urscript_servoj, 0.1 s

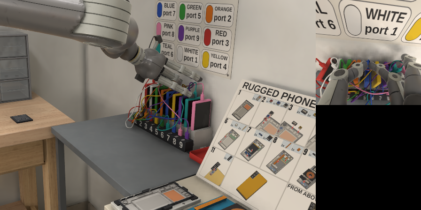R joints 64 96 76 105 41 -73 14, 788 -182 195, 79 -31 -53, -34 -94 5, 0, tips 0 -13 175, 30 98 175, 0 10 176, -30 98 175. Torso joints 914. Base. Camera -263 -810 473, 80 53 -29, 56 -83 4
servoj([1.1141, 1.6795, 1.3263, 1.8301, 0.7152, -1.2805, 0.2385])
rq_move(255)
set_thumb([0.000, -0.013, 0.175])
set_index([0.030, 0.098, 0.175])
set_middle([0.000, 0.010, 0.176])
set_ring([-0.030, 0.098, 0.175])
set_torso([0.914])
set_base([0.000, 0.000, 0.0000])

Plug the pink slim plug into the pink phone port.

servoj([1.1094, 1.6856, 1.3184, 1.8190, 0.7158, -1.2721, 0.2362])
set_thumb([0.000, -0.007, 0.173])
set_index([0.030, 0.097, 0.176])
set_middle([0.000, 0.001, 0.173])
set_ring([-0.030, 0.095, 0.176])
set_base([0.000, 0.000, -0.0002])
